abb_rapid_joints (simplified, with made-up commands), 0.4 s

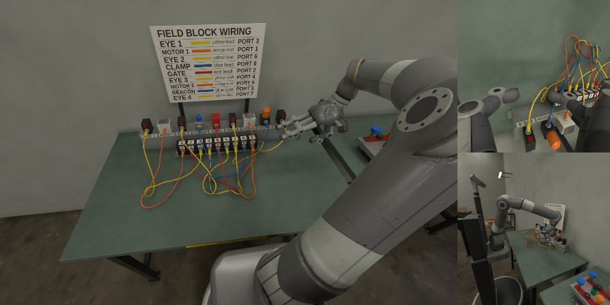R joints 70 23 43 93 -25 93 -146, 500 -232 191, 3 33 -94, 2 94 33, 50, tips 0 -38 159, 30 125 157, 0 35 162, -30 123 158. Torso joints 662. Base. Head -8 47. Camera 18 145 681, 67 -9 -73, -14 -99 0
MoveAbsJ [69.9,22.6,42.7,92.7,-25.3,93.2,-145.5], v10, fine, tool0;
g_MoveTo 49.6;
Set_thumb [0.0,-37.5,159.2];
Set_index [30.3,124.6,157.1];
Set_middle [0.0,35.4,161.6];
Set_ring [-30.3,123.1,158.5];
Set_torso [662.2];
Set_base [0.0,0.0,0.0];
Set_head [-7.9,47.1];

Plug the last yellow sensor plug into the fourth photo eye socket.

MoveAbsJ [72.1,16.6,42.6,97.6,-25.0,91.6,-146.4], v80, fine, tool0;
g_MoveTo 49.4;
Set_thumb [0.0,-37.8,159.0];
Set_index [30.3,123.9,156.9];
Set_middle [0.0,35.2,161.8];
Set_ring [-30.3,125.1,156.6];
Set_base [0.2,0.0,0.0];
